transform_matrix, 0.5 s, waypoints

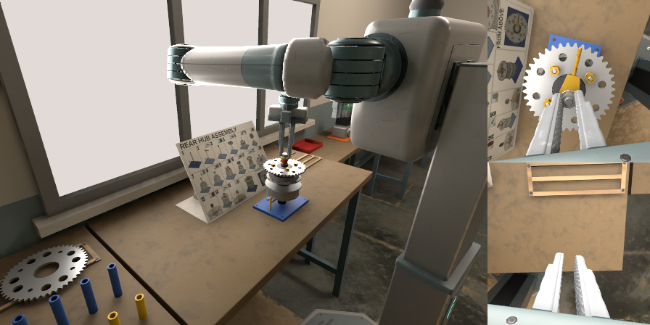R 434 -319 295, 0 1 -100, 0 -100 -1, 16. L 390 53 220, 0 0 -100, -85 -52 0, 18. Base. Camera -228 752 579, 71 -58 -40, -63 -78 1
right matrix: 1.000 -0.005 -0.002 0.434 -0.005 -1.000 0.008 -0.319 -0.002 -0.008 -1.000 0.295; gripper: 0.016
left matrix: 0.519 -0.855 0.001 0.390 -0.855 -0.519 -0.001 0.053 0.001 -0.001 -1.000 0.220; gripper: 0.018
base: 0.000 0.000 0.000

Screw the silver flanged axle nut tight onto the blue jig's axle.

right matrix: 1.000 -0.005 -0.002 0.434 -0.005 -1.000 0.007 -0.319 -0.002 -0.007 -1.000 0.295
left matrix: -0.699 -0.715 -0.001 0.389 -0.715 0.699 0.000 0.053 0.000 0.001 -1.000 0.219; gripper: 0.000
